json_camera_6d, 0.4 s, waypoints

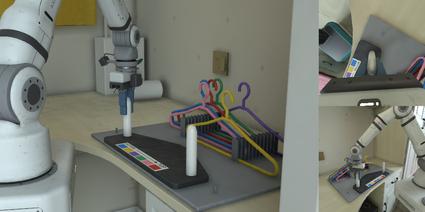R -100 12 1311, -1 97 22, 49 -19 85, 24. Base. Camera 413, 0 -97 -22
{"arm": {"position": [-0.100, 0.012, 1.311], "rotation": [-0.874, -0.114, 0.472, 0.486, -0.194, 0.852], "gripper": 0.024}, "base": [0.000, 0.000, 0.000]}

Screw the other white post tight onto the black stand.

{"arm": {"position": [-0.100, 0.013, 1.310], "rotation": [-0.075, -0.218, 0.973, 0.997, -0.012, 0.074], "gripper": 0.016}, "base": [0.000, 0.000, 0.000]}
